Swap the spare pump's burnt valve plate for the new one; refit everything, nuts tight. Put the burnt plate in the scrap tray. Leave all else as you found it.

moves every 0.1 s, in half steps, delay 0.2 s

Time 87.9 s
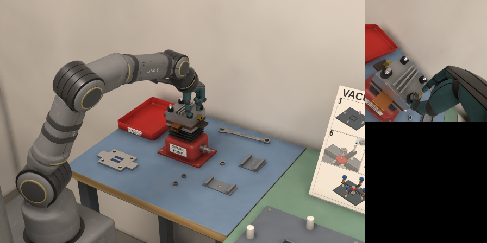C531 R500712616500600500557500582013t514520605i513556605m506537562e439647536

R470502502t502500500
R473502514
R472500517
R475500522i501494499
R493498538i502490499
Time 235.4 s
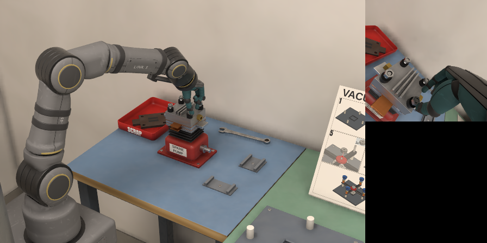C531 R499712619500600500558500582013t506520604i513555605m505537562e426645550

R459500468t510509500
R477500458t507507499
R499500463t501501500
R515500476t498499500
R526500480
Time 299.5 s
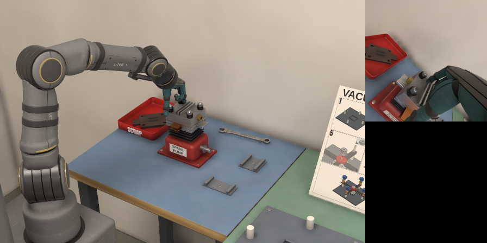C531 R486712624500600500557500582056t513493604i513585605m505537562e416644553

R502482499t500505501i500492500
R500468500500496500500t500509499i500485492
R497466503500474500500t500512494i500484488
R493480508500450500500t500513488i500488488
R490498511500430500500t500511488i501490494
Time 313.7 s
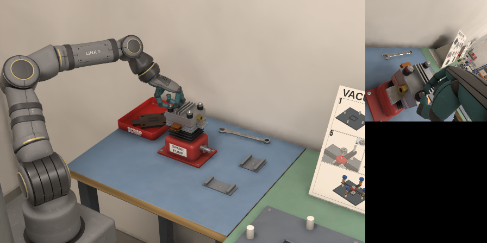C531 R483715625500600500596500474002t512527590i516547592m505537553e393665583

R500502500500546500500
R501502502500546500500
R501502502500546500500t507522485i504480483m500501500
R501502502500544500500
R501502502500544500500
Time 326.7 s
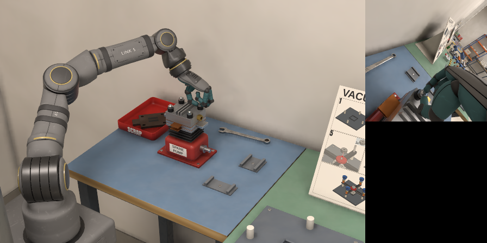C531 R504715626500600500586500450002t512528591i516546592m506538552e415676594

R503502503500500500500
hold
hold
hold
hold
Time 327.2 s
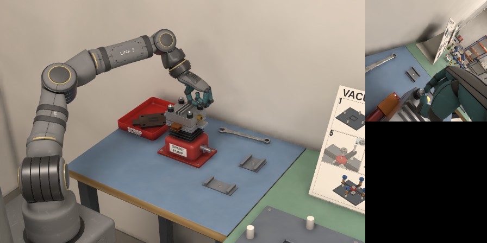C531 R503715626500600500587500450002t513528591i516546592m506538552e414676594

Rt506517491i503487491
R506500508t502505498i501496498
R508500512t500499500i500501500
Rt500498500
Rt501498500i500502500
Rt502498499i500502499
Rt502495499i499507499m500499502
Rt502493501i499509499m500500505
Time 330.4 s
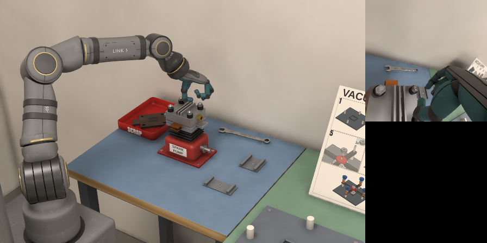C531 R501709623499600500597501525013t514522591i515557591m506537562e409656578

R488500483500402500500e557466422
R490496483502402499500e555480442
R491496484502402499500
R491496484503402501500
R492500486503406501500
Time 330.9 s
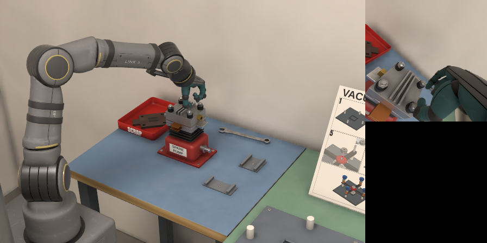C531 R499710620500600499562501578013t514522591i515557591m506537562e419646560

R492504486503410501500
R492510488503426501500
R495520489501442502500
R497528493500464500500
R498532496
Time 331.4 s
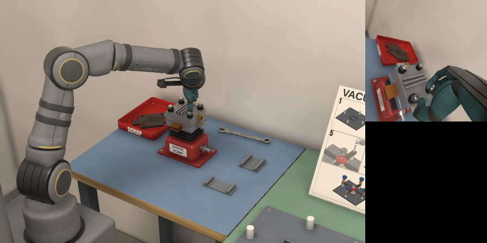C531 R497710617500600500507500600013t514522591i515557591m506537562e428648560

R499526498
hold
hold
hold
hold
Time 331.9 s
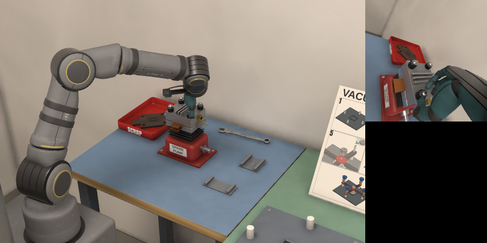C531 R497715617500600500496500600013t514522591i515557591m506537562e431650562

Rt500502500i500498501
Rt500504500i500496501
Ri500495500
Rt500503500i500495500
Rt500502500i500495500
Rt500502500i500495500
Rt501502500i501495500
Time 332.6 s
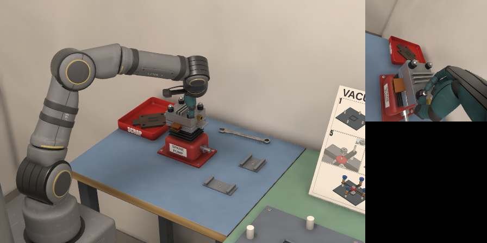C531 R497715617500600500496500600006t514526591i515552592m506537562e431650562

Rt500498499i500499499
Rt501507495i502491494m500500499
Rt502516490i504484488m500500497
R502500499t503521487i505479484
Rt503520488m500500497
Rt503521488i505478484m500500497
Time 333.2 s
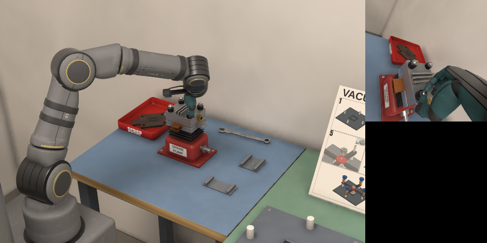C531 R497715617500600500496500600003t514528589i515549592m506537560e431650562

Rt503517491i505481487
R502502499501508502500t502513493i503484490m500500497
R502502499501520502500t502511494i503486491
R501502497500534500500t502514492i503484489m500500498
R501502497500540500500t503516491i504482487m500500498
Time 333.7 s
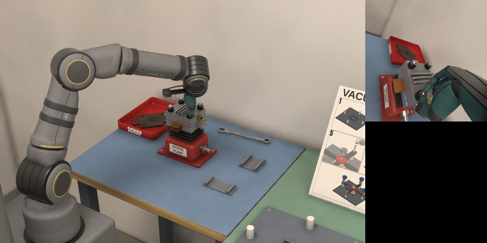C531 R497715617500600500497500600003t514528590i515549593m506537556e431650562

R501502497500544500500t503518489i504480485m500500498
R501502497500544500500t503520488i504479483
R502502499500546500500t504521487i505478482m500501498
R502502499500546500500
R502502499500546500500
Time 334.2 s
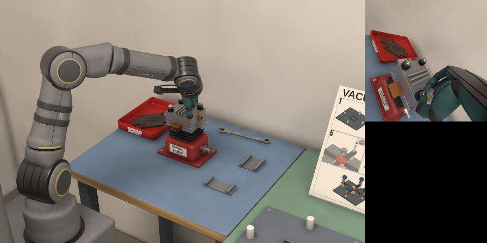C531 R497715617500600500524500597003t514528590i515549593m506537553e426647558

R502502499500546500500
R502502499500546500500
R502502499500546500500e473496499
R502502499500546500500
R502502499498546501500
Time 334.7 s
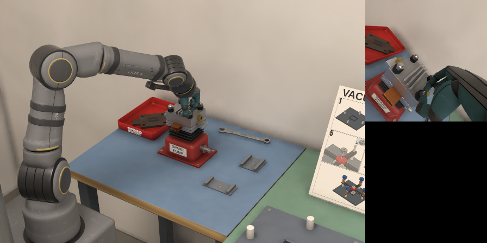C531 R497715617500600500552500585003t514528590i515549593m506538552e422645555

R502502499498546501500
R502502499498546501500
R502502499500546500500
R500502500500546500500
R500502500500546500500
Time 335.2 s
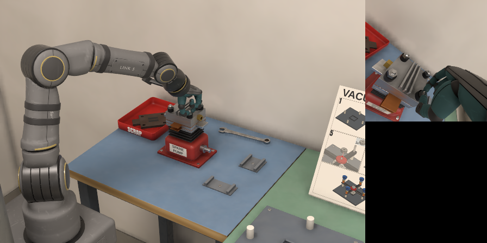C531 R497715616500600500576500565003t514528590i516548592m506538552e417645557

R500502500500546500500
R500502500500546500500
R500502500500546500500
R500502500500546500500
R500502500500546500500
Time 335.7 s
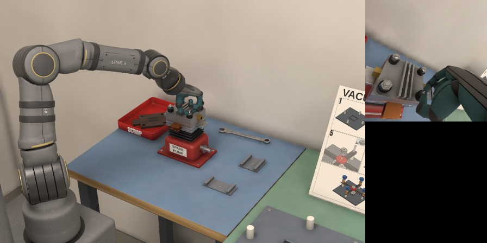C531 R497715616500600500592500540003t513528590i516549592m506538552e410647563

R500502500500546500500
R500502500500546500500
R500502500500546500500
R500502500500546500500
R500504500498546501500t508522485i505479483
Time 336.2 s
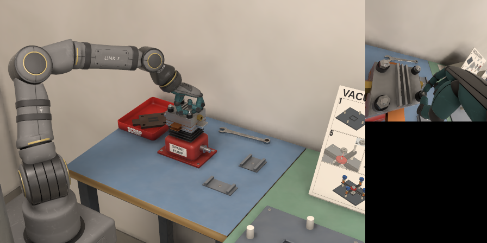C531 R497715616500600501599500511004t511527591i516549592m506538552e404653573

R500504500498546501500
R501504502498546501500
R500504504500546500500
R501500506500490500500t507522485i505480485
hold
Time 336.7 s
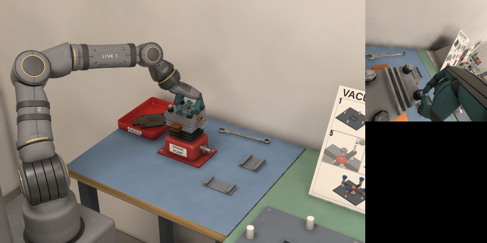C531 R497715614499600500598501480000t511529590i516545591m506538552e401661581

hold
Rt508522485i505480484
Rt506517489i505481485
hold
R499500503500500500500t506517488i505481485
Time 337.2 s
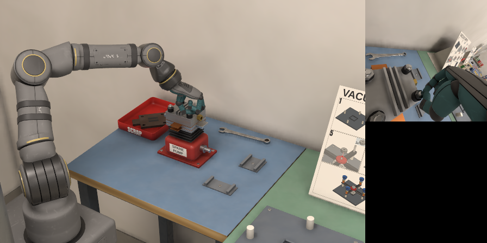C531 R497715614500600500599500486000t512536588i516543590m506538552e401659580

Rt506518487i505480484
Ri505480483
hold
R500500500500500500500t507519486
Ri505480482
hold
Rt506518485i505481482
R500500500
Ri506482482
Rt506517484i506483482
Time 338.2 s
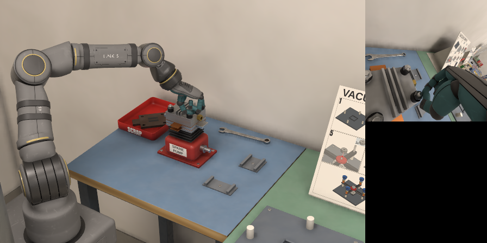C531 R498715614500600501599500486000t511537589i516541591m506538552e401659580

hold
Rt507516485i506485483
R495500504t506511488i505489487m500500502
R490502511501496502500t504497498i502504498m500500503
R489502514t502480504i499522506m500498506
Rt500478505i499525508m499499509
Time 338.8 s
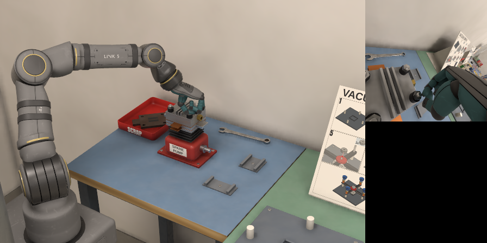C531 R498715614500600500599500486000t510540585i518536585m506538553e402659580

R498504505498498501500i499522507m499499507
Rt501491502i499510502
R501500502t502498500i499502500
R499500503t502501500i499499500
R499500507t502502500i499498500
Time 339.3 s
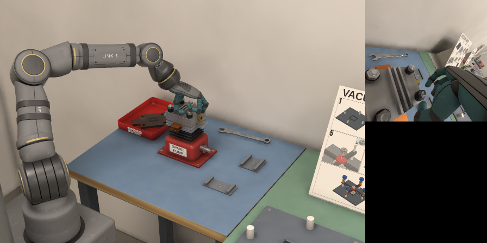C531 R497715615500600500599500488018t511518590i517561592m505536562e401659580

R496500511i499498500
R496500511
Rt501501500i499498499
hold
Rt500501501
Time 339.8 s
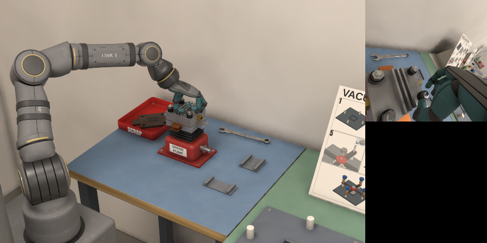C531 R496715617500600500599500488015t513520590i515559592m505536562e401660581

R500500500t500501501
Ri500499500
R502500499500494500500
R504500498500470500500
R505500498500446500500
R505500496500428500500
R505500496500420500500
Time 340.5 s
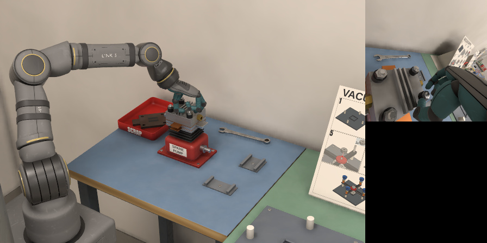C531 R496715617499600500600501495013t514521591i515557591m505536562e401659580

R505502496502418499500
R505502496502426499500
R503498497502448499500
R502496499
hold
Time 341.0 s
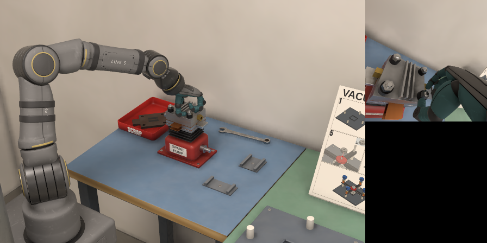C531 R497716616500600500589501545013t514521591i515557591m505536562e410647564

hold
hold
R502500499i500499500
Rt501504500i500495500
hold
R502500499t501504500i501495500
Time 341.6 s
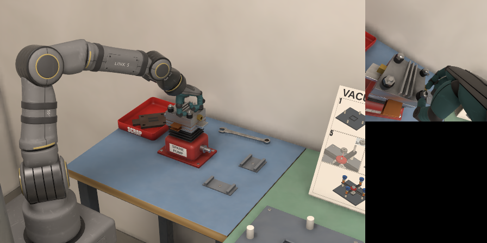C531 R497715616500600500586500552013t514522591i515557591m505536562e413646559

Rt500503500i500495500
Ri500495500
Rt500501500i500495500
Rt500497500i501495500
Rt500505497i501494497
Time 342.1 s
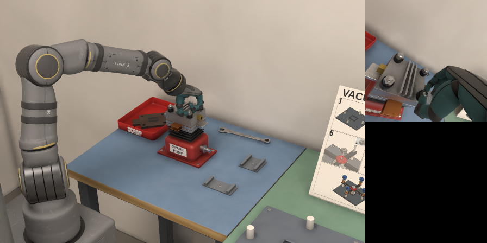C531 R497715616500600500586500552005t515526591i515549592m505536562e413646559

Rt502514492i503487491m500500498
Rt503522487i505482485m500500497
Ri505481485
Rt503522487i505479484m500500497
hold
Ri505479483m500500497
Rt503522486
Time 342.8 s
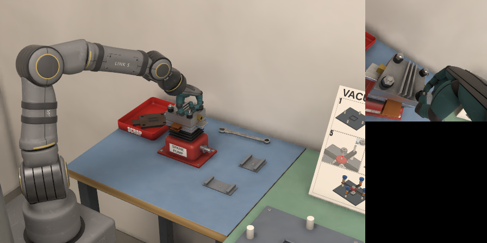C531 R497715616500600500586500552003t515527590i515548592m505536558e413646559

hold
Rm501500498
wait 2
R502502499500504500500m500501498
R502502499500516500500
R500502500500528500500
R500502500500538500500
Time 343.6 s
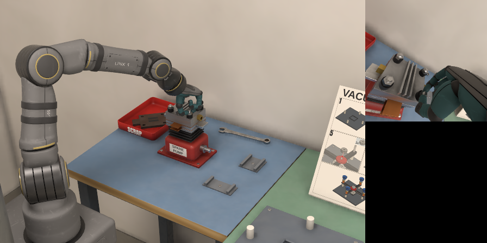C531 R497715616500600500586500551003t515527590i516548592m506537554e413646559

R500502500500544500500
R499502498500546500500
R501502497500546500500
R501502497500546500500
R501502497500546500500
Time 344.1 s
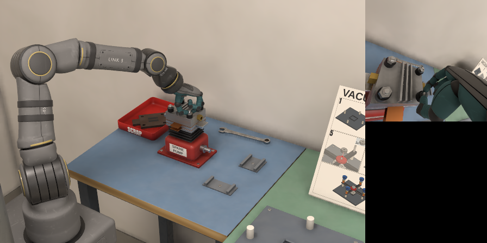C531 R497715616500600500596500528003t512528591i516549592m506537553e408649566

R501502497500546500500
R500502496500548500500
R500502496500548500500
R500504496500548500500
R500504496500548500500t510522485
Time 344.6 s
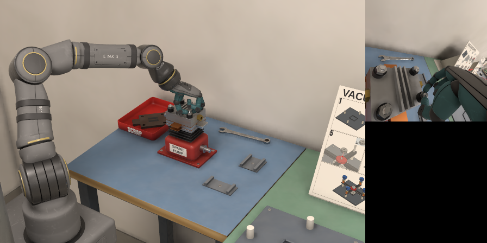C531 R497715617500600501600500498003t509527591i516549593m506537553e403656576

R501498497500498500500
hold
hold
hold
R501498497500498500500
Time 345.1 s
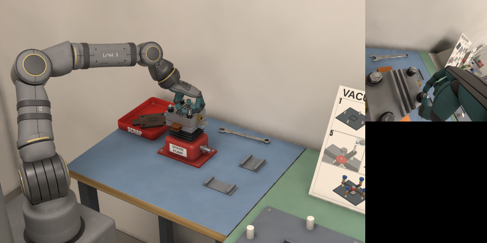C531 R497715617500600501599500488003t509527591i516548593m506537553e402659580

hold
Rt510520488i504481485
Rt504509496i501491495
Rt500499500i500501500
hold
Rt500498500i500502500
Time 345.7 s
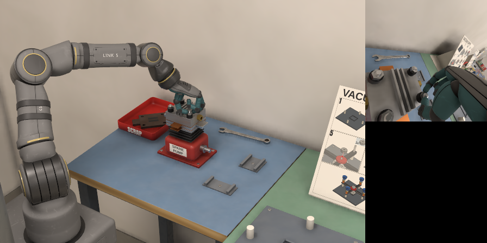C531 R497715617500600500600500491004t509527591i516549593m506537553e402658579

Rt500497500i500503500
Rt500495500i500505500
Rt502495500i499507499m500499504
Rt504497500m500499506
Rt504500500i499503499m500499507
